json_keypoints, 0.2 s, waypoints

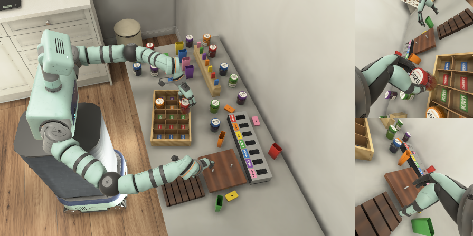R 674 -359 983, 0 0 -100, 87 50 0, 72, tips 12 -3 105, 18 81 105, 3 82 105. L 641 -28 1035, 0 0 -100, -70 71 1, 39, tips 13 -11 104, 18 -63 105, 3 -62 105. Base. Camera 520 -878 2158, 5 56 -82, 100 -9 0
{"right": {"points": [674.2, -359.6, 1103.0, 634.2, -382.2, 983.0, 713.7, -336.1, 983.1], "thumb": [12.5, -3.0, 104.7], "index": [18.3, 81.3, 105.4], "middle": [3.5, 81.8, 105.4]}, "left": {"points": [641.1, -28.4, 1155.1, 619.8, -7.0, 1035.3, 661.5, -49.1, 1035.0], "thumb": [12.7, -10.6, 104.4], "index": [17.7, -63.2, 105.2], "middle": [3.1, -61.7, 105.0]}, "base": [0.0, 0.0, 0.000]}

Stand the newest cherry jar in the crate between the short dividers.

{"right": {"points": [674.0, -359.6, 1103.1, 634.0, -382.2, 983.1, 713.6, -336.1, 983.2], "thumb": [12.5, -2.9, 104.7], "index": [18.2, 81.5, 105.4], "middle": [3.6, 82.1, 105.3]}, "left": {"points": [630.5, -56.2, 1143.5, 616.1, -38.4, 1023.5, 645.9, -73.0, 1023.5], "thumb": [14.5, -32.6, 100.3], "index": [17.1, -48.6, 102.2], "middle": [3.4, -54.3, 103.0]}, "base": [-0.1, 0.2, 0.000]}
